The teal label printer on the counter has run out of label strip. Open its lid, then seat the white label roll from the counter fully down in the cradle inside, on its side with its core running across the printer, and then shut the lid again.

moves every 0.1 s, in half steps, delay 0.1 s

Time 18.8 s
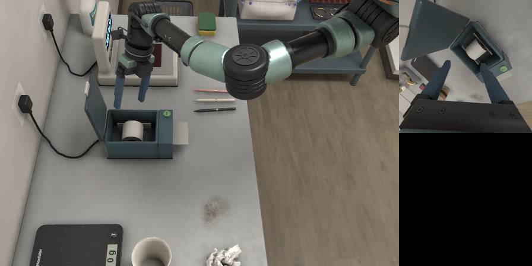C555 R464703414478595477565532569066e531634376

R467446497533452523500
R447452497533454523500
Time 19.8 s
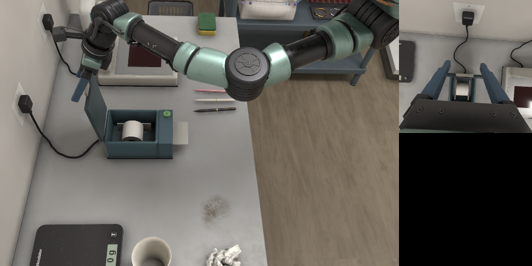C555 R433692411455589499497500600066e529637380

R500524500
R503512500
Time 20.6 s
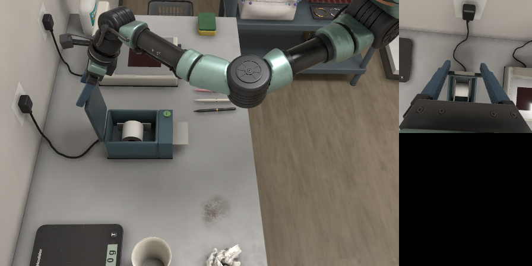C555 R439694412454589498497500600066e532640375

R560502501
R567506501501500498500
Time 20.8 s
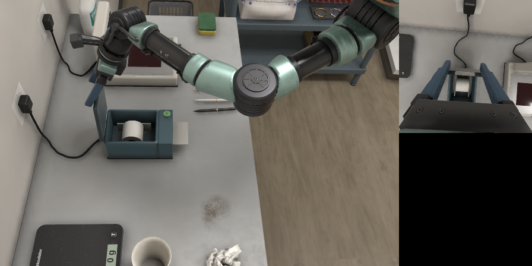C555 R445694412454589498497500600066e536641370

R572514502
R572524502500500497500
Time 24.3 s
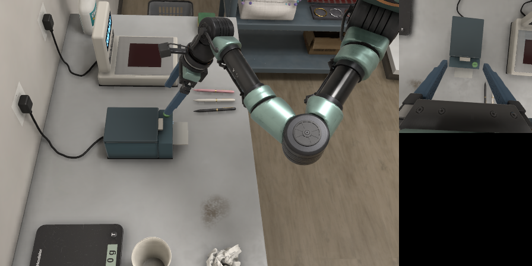C555 R490700413458591498496500600080e558650351

hold
hold
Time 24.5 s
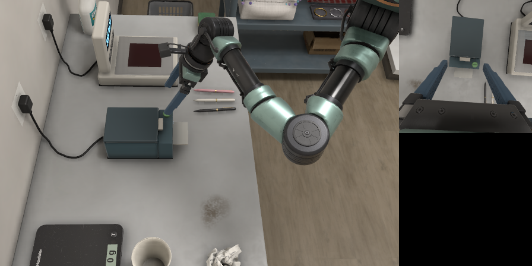C555 R490700413458591499496500600080e558650351

done
